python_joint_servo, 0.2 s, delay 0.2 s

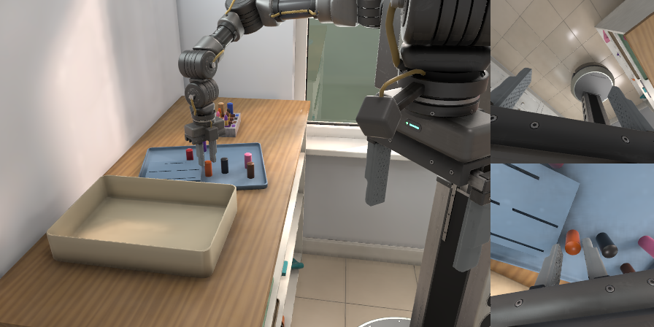R joints 82 59 -110 91 -63 -4 18, 469 -478 917, 0 0 -100, -97 -23 0, 30. L joints 132 35 -134 83 -78 35 128, 563 393 1259, 0 0 -100, 0 -100 0, 110. Torso joints 864. Base. Camera 868 657 1519, -37 -81 -46, -90 43 -3
right.servo_j([1.438, 1.038, -1.927, 1.594, -1.104, -0.077, 0.322])
right.gripper.move(0.030)
left.servo_j([2.310, 0.608, -2.338, 1.444, -1.368, 0.617, 2.237])
left.gripper.move(0.110)
torso.move(0.864)
base.move(0.000, 0.000, 0.000)

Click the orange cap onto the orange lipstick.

right.servo_j([1.411, 1.029, -1.928, 1.575, -1.077, -0.085, 0.311])
left.servo_j([2.309, 0.607, -2.339, 1.443, -1.367, 0.617, 2.237])
